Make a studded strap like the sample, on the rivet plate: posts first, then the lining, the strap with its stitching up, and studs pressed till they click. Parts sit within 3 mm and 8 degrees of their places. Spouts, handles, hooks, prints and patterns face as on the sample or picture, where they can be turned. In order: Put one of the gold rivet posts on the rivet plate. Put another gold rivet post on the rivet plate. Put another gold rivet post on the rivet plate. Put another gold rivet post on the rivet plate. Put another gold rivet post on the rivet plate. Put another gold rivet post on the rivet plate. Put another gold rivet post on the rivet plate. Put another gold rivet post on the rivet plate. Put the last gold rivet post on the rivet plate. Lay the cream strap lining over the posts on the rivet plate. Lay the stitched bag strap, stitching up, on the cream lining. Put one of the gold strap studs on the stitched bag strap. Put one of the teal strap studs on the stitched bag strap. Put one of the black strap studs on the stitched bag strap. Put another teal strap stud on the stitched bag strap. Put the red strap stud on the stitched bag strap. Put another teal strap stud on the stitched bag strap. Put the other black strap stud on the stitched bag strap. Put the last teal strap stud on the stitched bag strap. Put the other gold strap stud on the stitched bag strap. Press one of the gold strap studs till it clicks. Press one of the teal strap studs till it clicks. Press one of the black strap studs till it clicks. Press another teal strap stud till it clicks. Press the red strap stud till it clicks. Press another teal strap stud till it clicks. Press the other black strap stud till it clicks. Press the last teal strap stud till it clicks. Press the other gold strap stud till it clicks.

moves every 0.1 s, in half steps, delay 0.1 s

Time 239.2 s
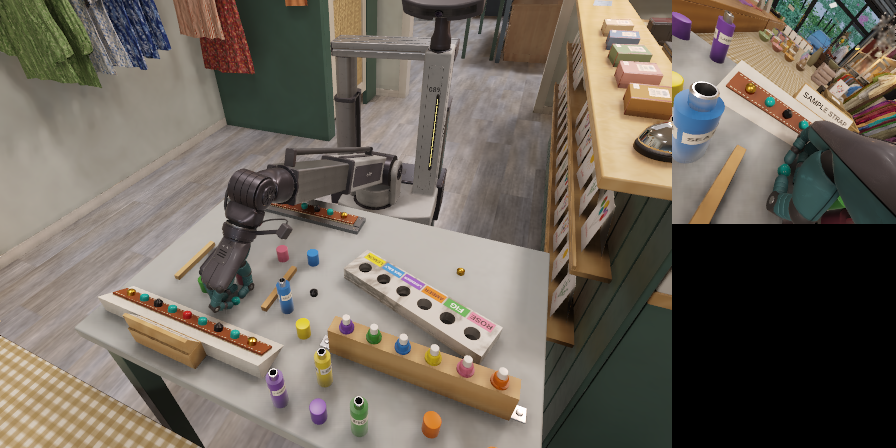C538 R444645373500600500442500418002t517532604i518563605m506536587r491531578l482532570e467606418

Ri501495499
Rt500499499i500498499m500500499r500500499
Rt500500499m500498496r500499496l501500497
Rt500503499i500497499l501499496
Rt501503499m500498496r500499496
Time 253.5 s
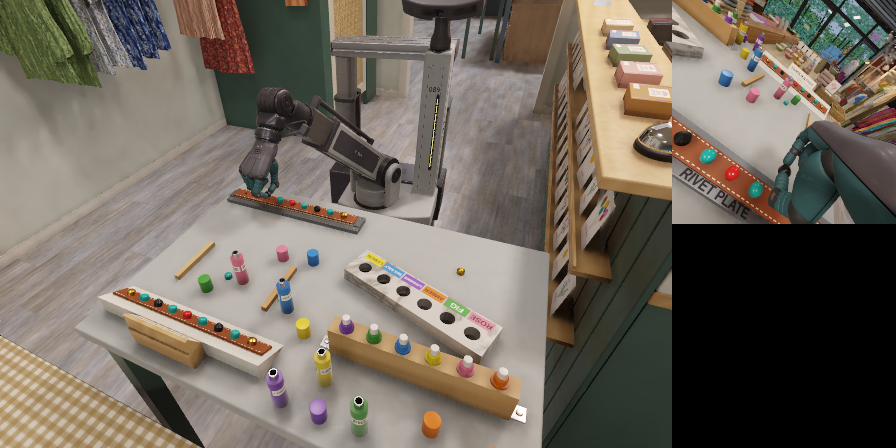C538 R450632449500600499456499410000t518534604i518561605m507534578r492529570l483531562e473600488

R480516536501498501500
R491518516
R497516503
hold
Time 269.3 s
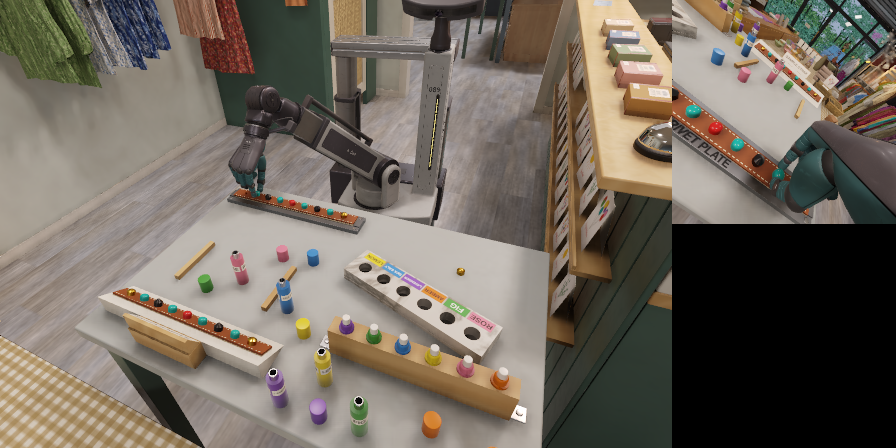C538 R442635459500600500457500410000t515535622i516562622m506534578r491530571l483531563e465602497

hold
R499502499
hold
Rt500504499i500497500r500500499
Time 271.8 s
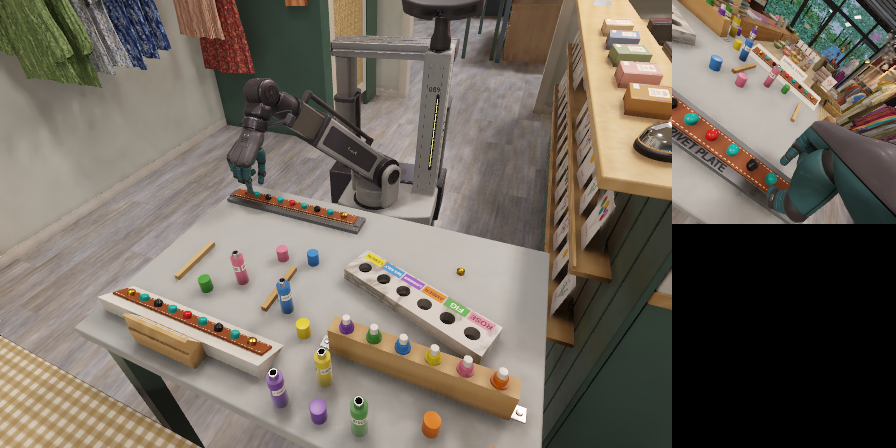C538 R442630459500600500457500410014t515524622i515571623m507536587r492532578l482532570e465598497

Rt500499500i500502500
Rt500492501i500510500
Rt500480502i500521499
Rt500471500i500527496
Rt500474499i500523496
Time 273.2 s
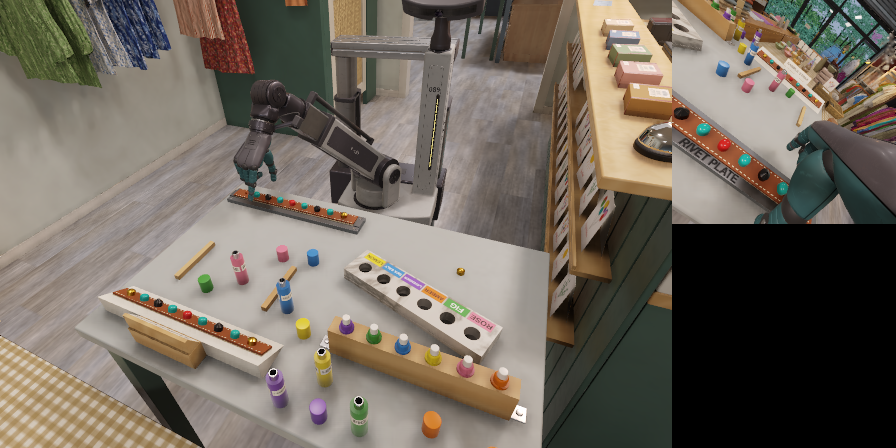C538 R448630455500600500457500410055t515497623i515598620m507536587r492532578l482532570e470598494

R584502446t500510491i500489491
R591504442t500510488i500489486
R592504443t500508488i501490486
R592502443t501508491i502490491
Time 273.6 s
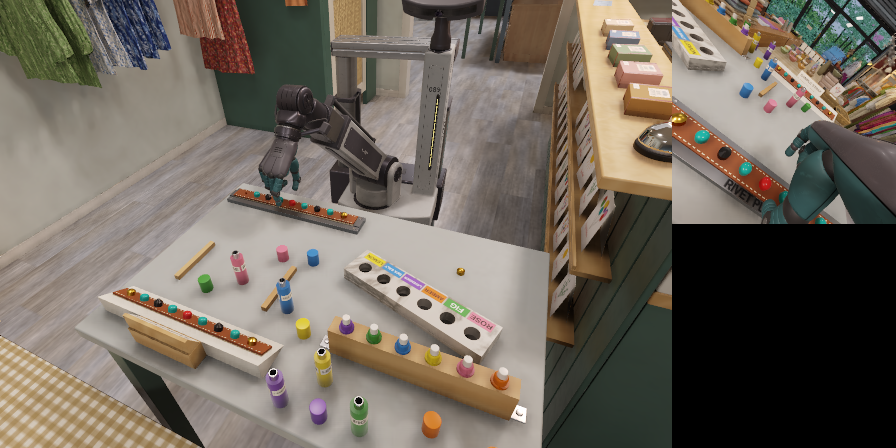C538 R466631444499600500457500410035t515510615i515583614m507536587r492532578l482532570e485599485

R592502443t502509493i502490496
R589504443t502510495i502491499
R589504443t501511497i500495500
R591504442t500505499i500495500
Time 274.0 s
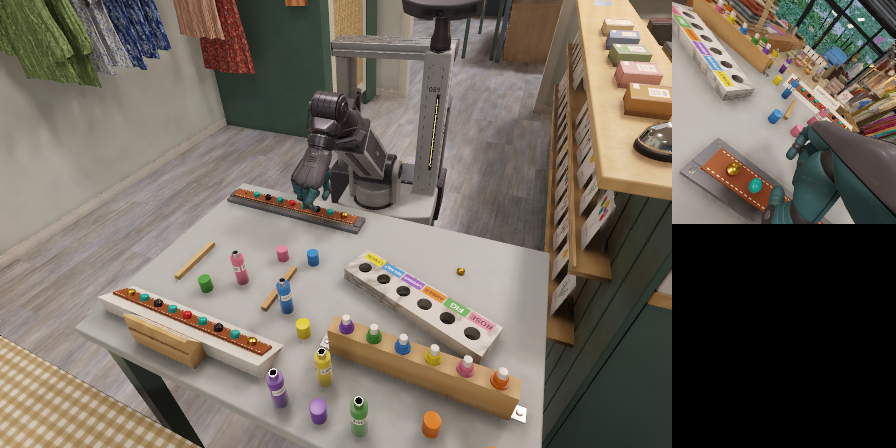C538 R487631432499600500457500410018t517521605i517571605m507536587r492532578l482532570e502599475

R589504443t500504500
R592502443
R592502443t500502500
R591504442t500499499i500498499
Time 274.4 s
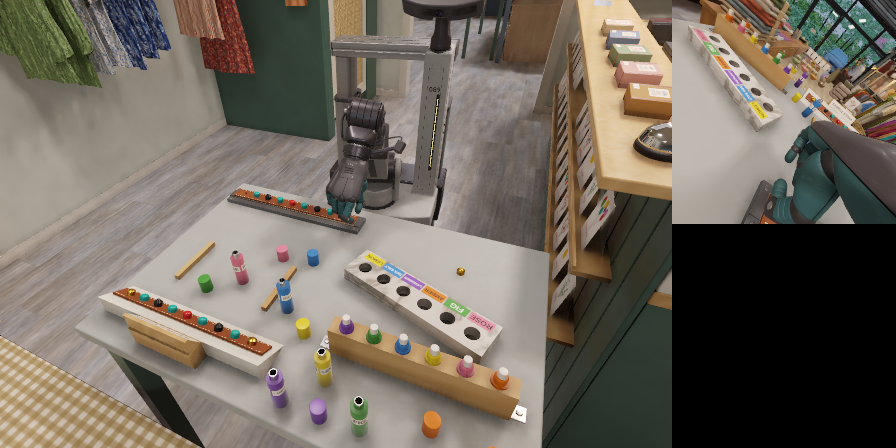C538 R507632419499600500457500410009t517527604i518567605m507536587r492532578l482532570e518599464

R588504445t500501499i500497499m500499497r500499497l501500498
R591502445t500501500i500500499m500501500r500499500l500501501
R589502443t500502500i500499500m500500499r500499500l500500501
R589502443i500502500m500501502r499500501l500501502
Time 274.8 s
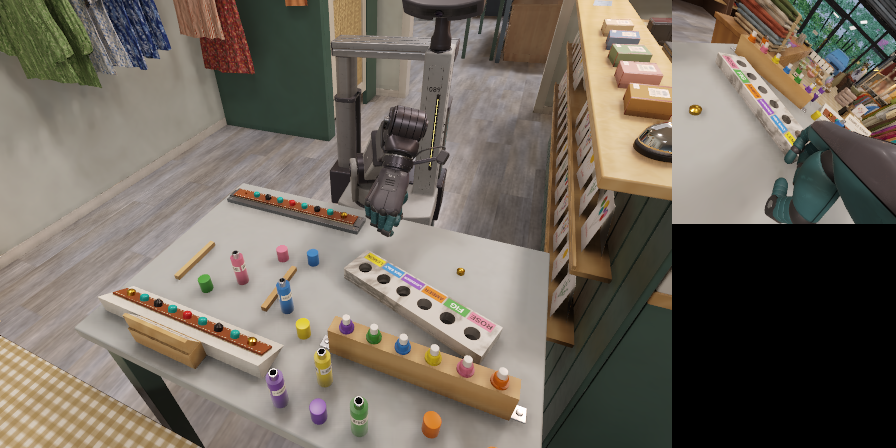C538 R527633407500600500457500410007t517528604i518565605m507536585r492531577l482532569e535599453

R588504445
R581504449
R573504453
R560508460
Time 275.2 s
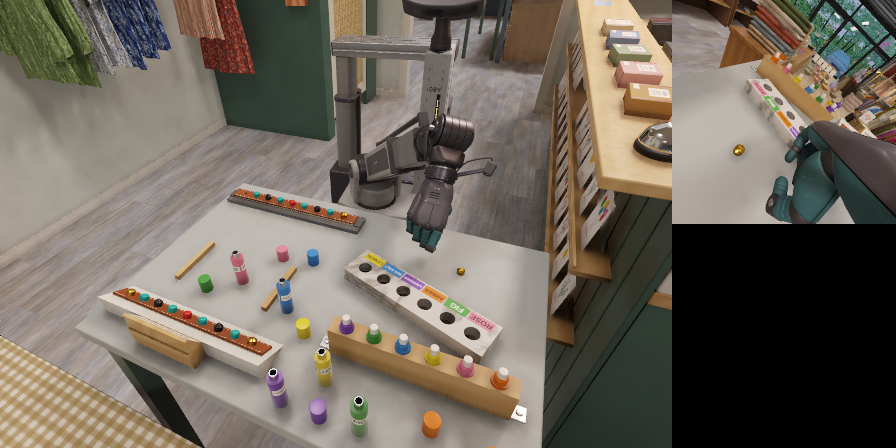C538 R547633395499600500457500410007t517529604i518567605m507536587r491531578l482532570e552598441

R545512471
R525516485
R505518494
hold
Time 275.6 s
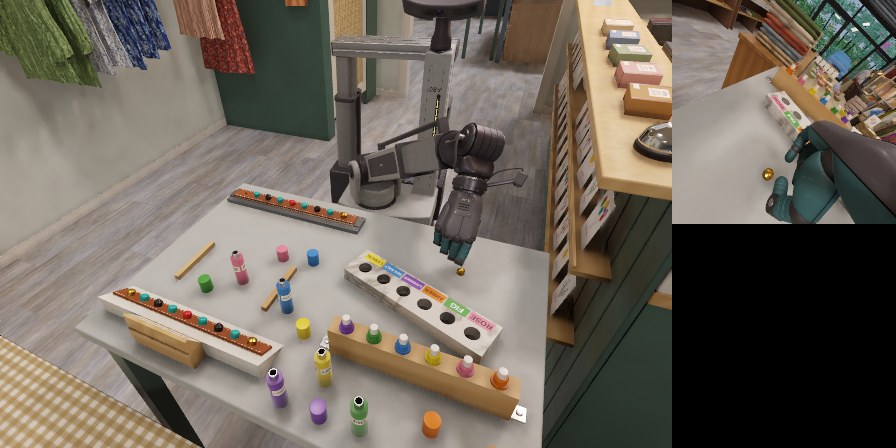C538 R557636388500600500457500410007t517529604i518567605m507536587r491531578l482532570e561600435

R497504500500498500500
hold
hold
hold
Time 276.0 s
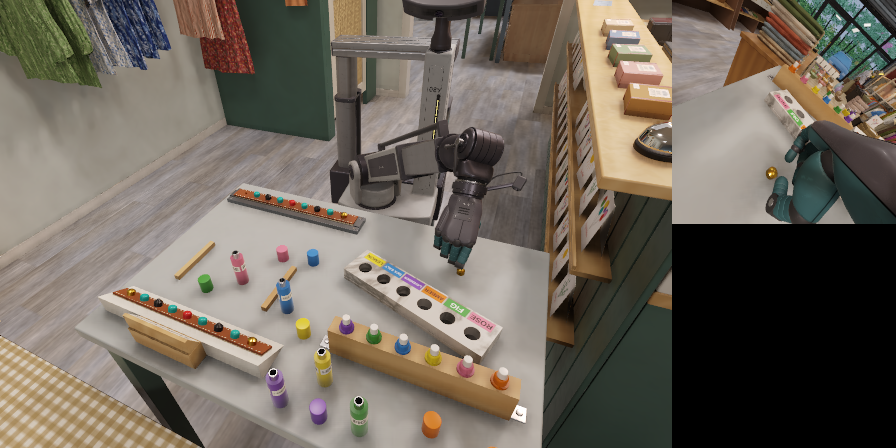C538 R557637388500600500458500409007t517529604i518567605m507536587r491531578l482532570e560601436

hold
R497498500
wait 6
R498512496
R500524492
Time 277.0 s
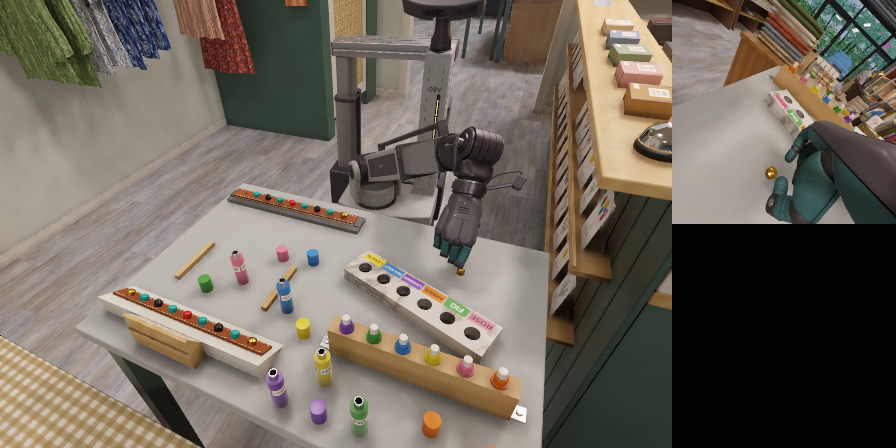C538 R557637388500600500458500409007t517529604i518567605m507536587r491531578l482532570e560601436

R501528493
R501526496
R500522497
R499516499
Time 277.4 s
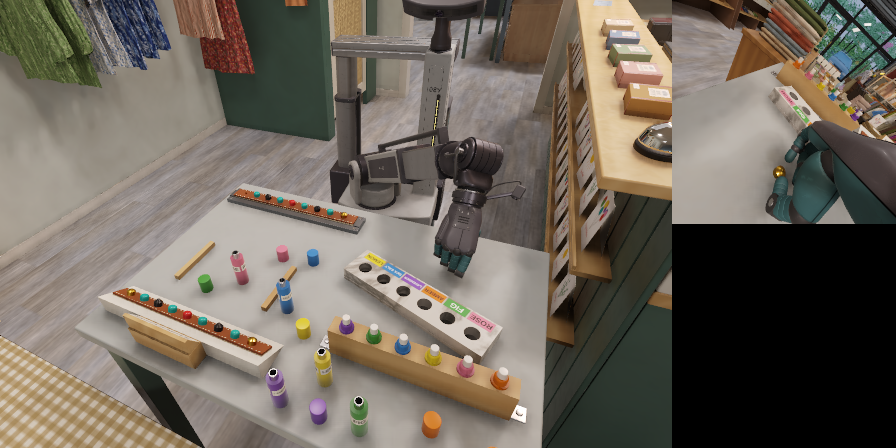C538 R558643387500600500458500409007t517529604i518567605m507536587r491531578l482532570e561606435

R497508500
hold
Ri500500501
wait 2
R499502499t501503500i500497500
Rt500504501i500496500
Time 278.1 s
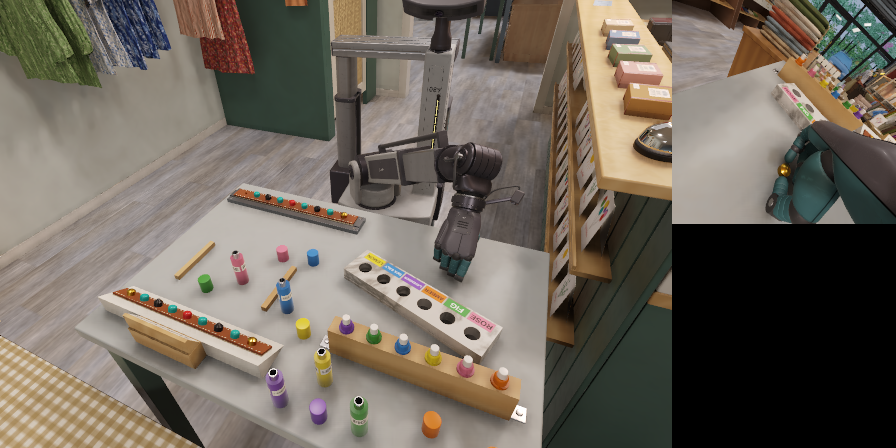C538 R558645387500600500458500409007t517529604i518567605m507536587r491531578l482532570e561608435

Ri500496500
Rt500503500i501496499
Ri500496500
Ri500500501
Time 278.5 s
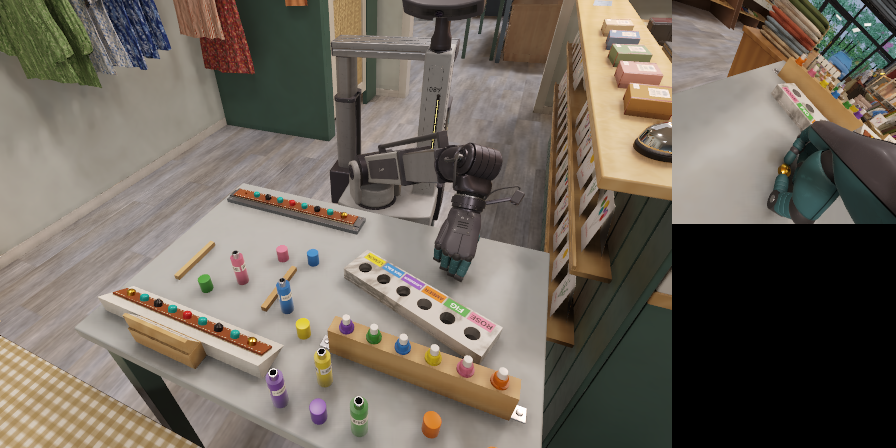C538 R558645387500600500458500409001t517533604i518563604m507536587r491531578l482532570e561608435

Rt500499499i500499500m500499499r500500498l501500499
Rt500500499i500498499m500498496r501499496l501499497
Rt500502498i500496498l501499496
Rm500498496r500499496l501499496
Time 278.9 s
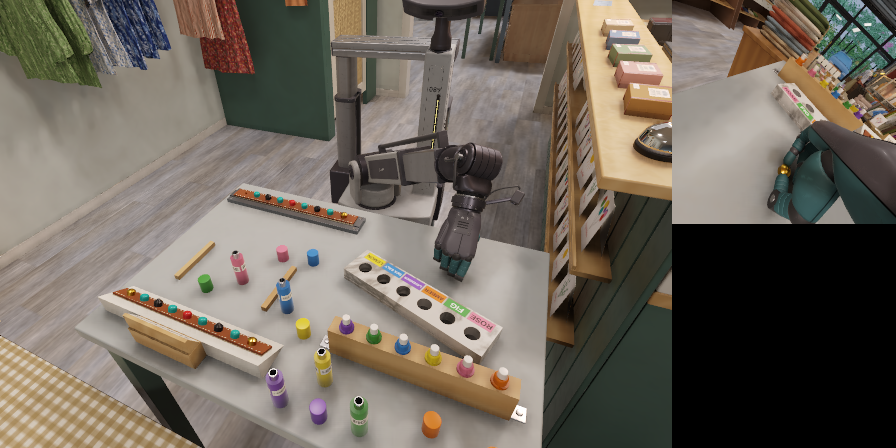C538 R558645387500600500458500409001t517533604i518561604m507536586r491531577l482532569e561608435

Rt500503499m500498496r500499496l501499496
Rm500499496r500499496
Rm500499496r500499496l501500498
R497490500r500500496
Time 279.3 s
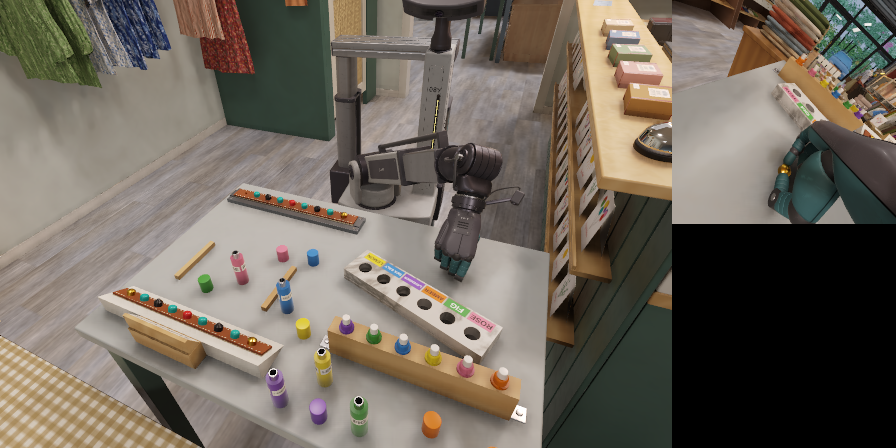C538 R558645387500600500458500409000t517534604i519561604m507533581r492530572l483531564e561608435

R497474500
R485462505
R464460513t500501499m500500498
R439470526
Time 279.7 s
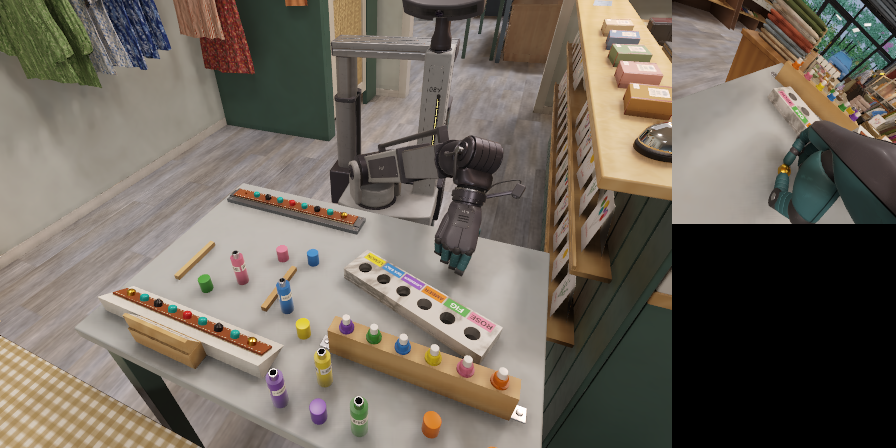C538 R557640387500600500458500409000t517534604i518561604m507533578r492530570l483531562e560604435

R418484536
R406494541
R401496543
R403496544
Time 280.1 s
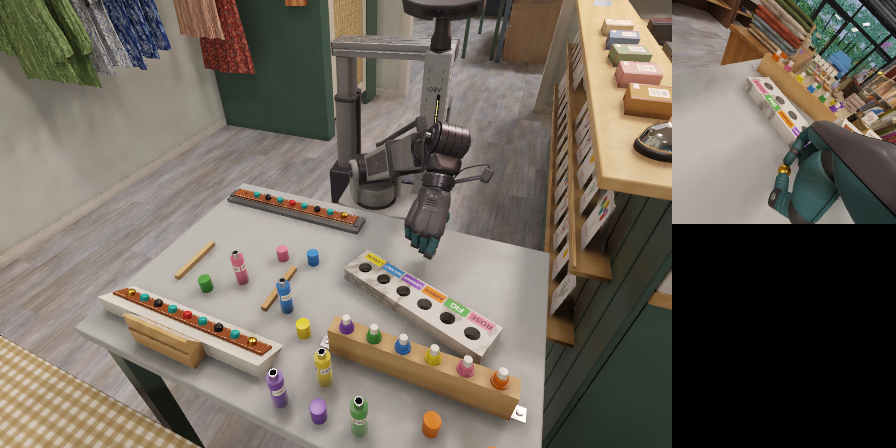C538 R541636395500600500458500409000t518534604i518561604m507533577r492530570l483531562e546601442

R403496544
R401498543
R403498541
R401496543
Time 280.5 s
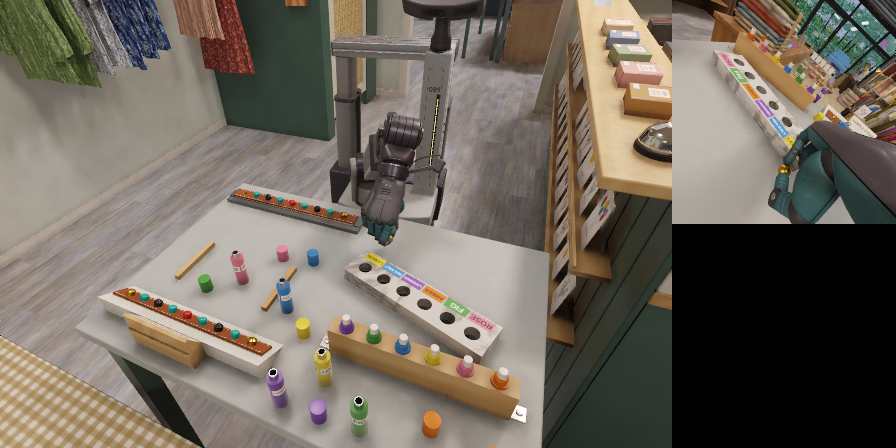C538 R520635405500600500458500409000t518534604i518561604m507533577r492530570l483531562e528601452

R404498543
R403498547
R403498550
R406498553
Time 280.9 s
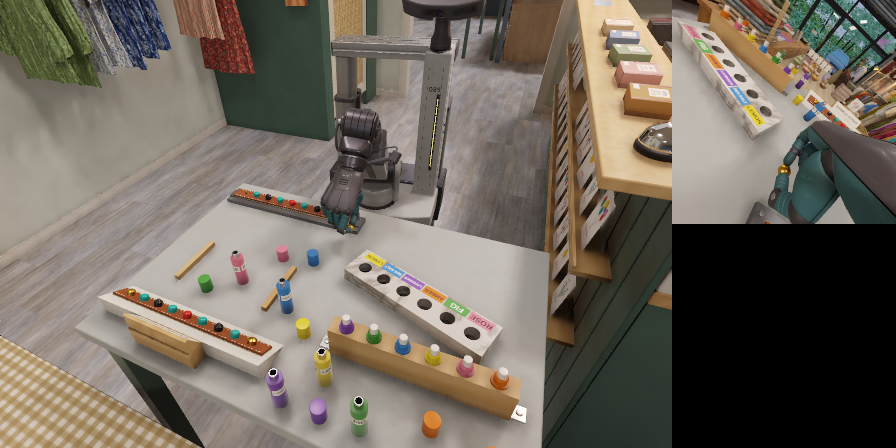C538 R499635415500600500458500409000t518534604i518561604m507533577r492530570l483531562e511601461

R409498555
R412496558
R414496559
R412498561
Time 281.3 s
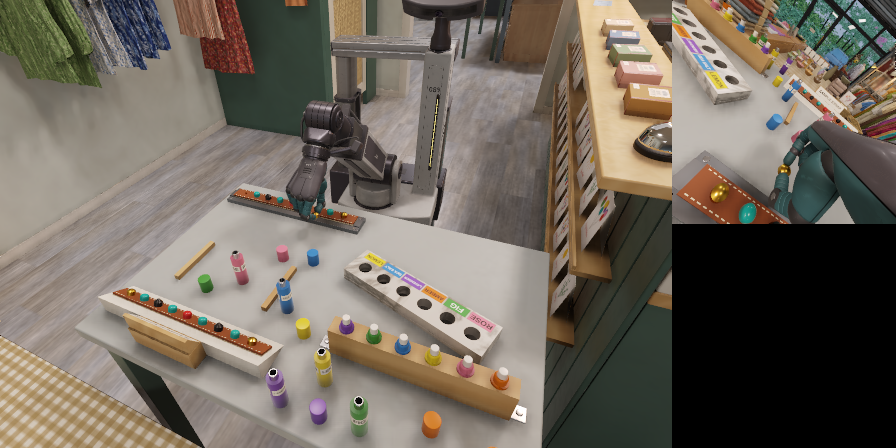C538 R480634428500600499458500409000t518534604i518561604m507533577r492530570l483531562e495601472

R414498559
R414498559503502500500
R412498561
R412498561
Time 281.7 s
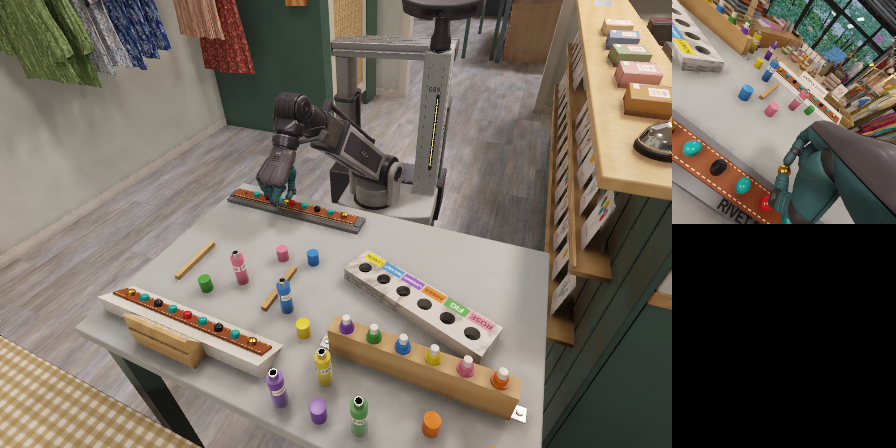C538 R461633442500600500458500409000t518534604i518561604m507533577r492530570l483531562e480601483

R412498561
R419498556
R426500552
R436504544
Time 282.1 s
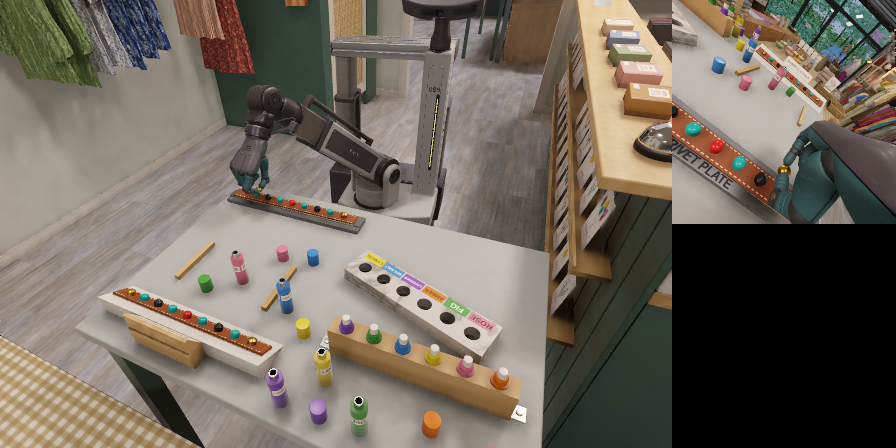C538 R442633455501600500457500410000t518534604i518561604m507533577r492530570l483531562e465600494

R449508535
R466512523
R483516509
R496514499
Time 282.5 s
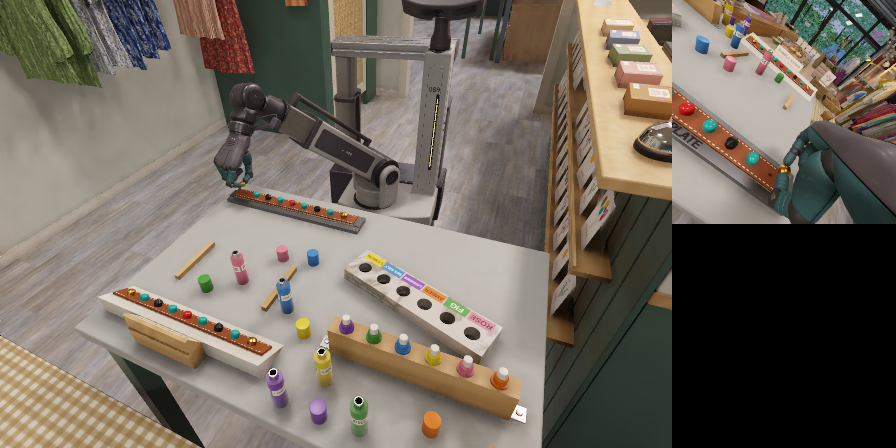C538 R431634464500600500457500410000t518534604i518561604m507533577r492530570l483531562e456601500

R500508497
hold
hold
hold
hold
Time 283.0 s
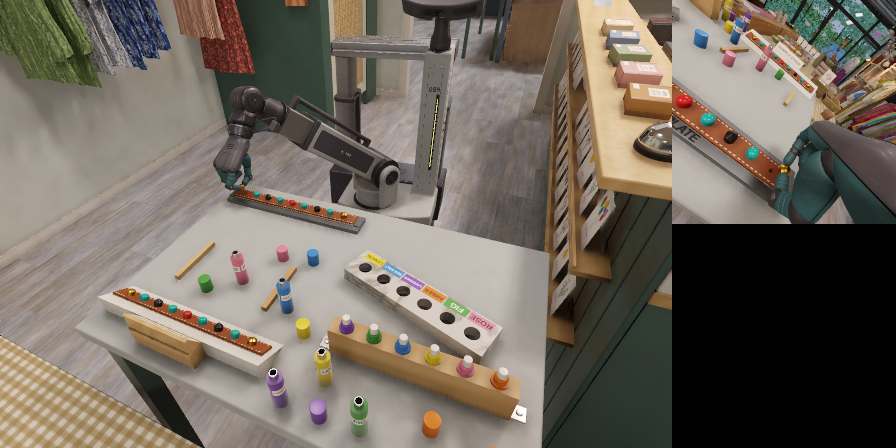C538 R431636464500600501457501410000t518534604i518561604m507533577r492530570l483531562e456602501

R500500497
R501502496
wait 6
R506502497
R510504495
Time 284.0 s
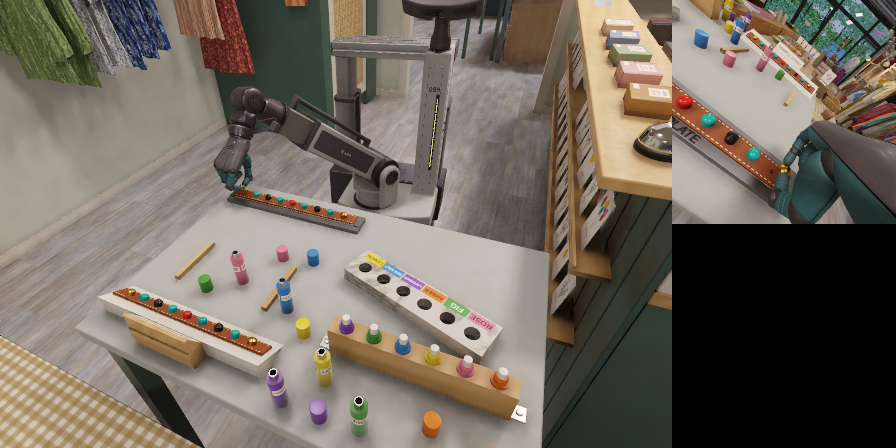C538 R431636464500600501457501410000t518534604i518561604m507533577r492530570l483531562e456603500

R510506495
R507506495499500499500
R504506496
R501506499
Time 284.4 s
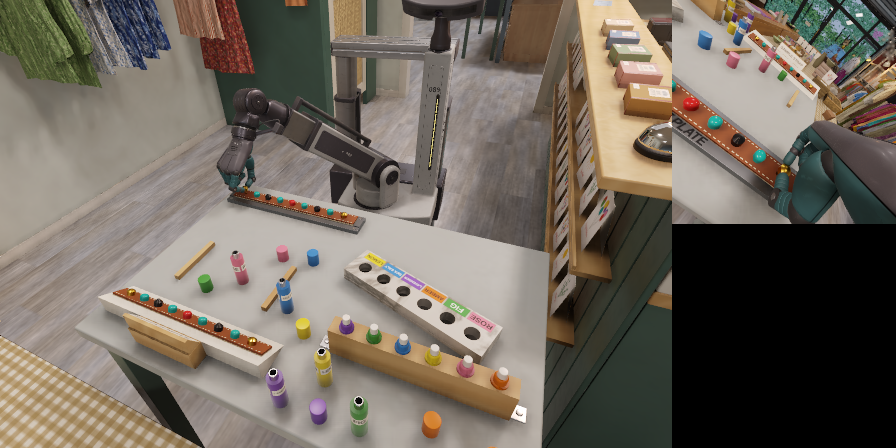C538 R433637463500600500457500410000t518534604i518561604m507533577r492530570l483531562e458604500

R499506499
R499506499
R500506497
R500506497
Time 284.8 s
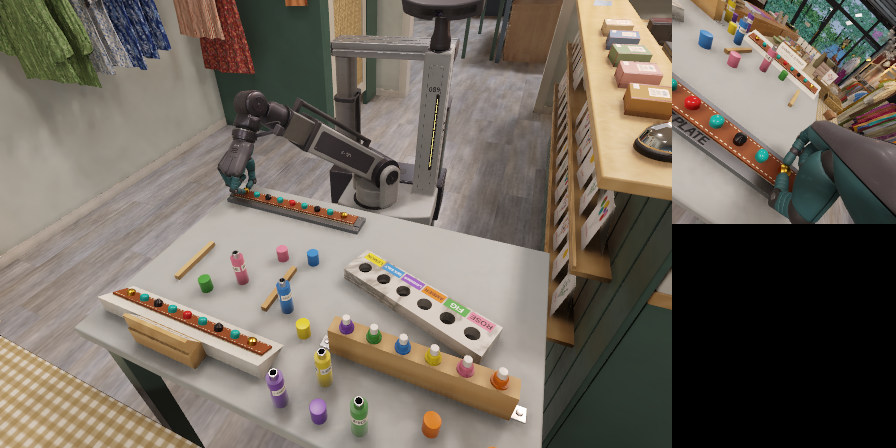C538 R433639463501600500457500410000t518534604i518561604m507533577r492530570l483531562e458605500

R499504499
hold
hold
Rt500501500
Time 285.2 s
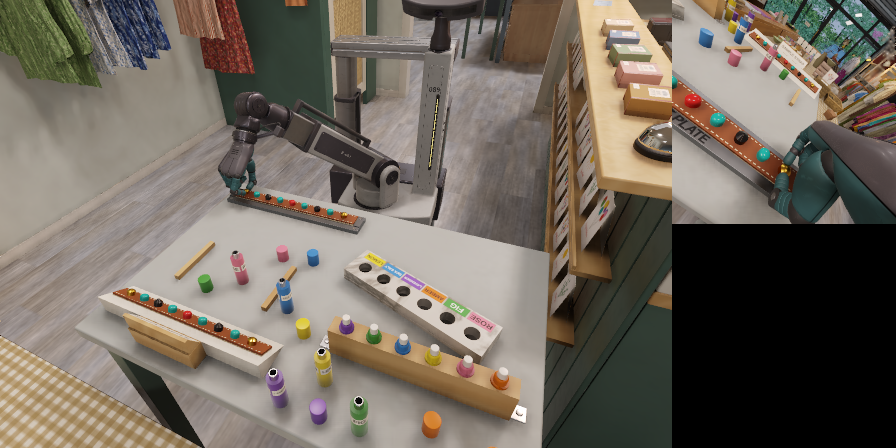C538 R433639463501600500457500410000t518534604i518561604m507533577r492530570l483531562e458606500

Rt500501500i500499500r500500499
Rt500499500i500501500r500499500
Rr499500500
Rt500499499i500501500r500500499
